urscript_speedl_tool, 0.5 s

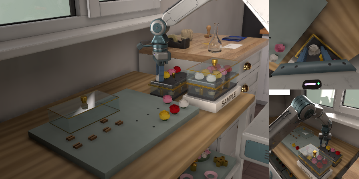R 99 392 1195, -1 100 -1, -12 1 99, 45. Base. Camera 480, -1 35 94, 100 4 0

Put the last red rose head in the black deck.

speedl(in_tool([0.001, -0.065, -0.128, 0.00, 0.00, 0.00]), a=5)
rq_move(124)
set_base([0.000, 0.000, 0.000])
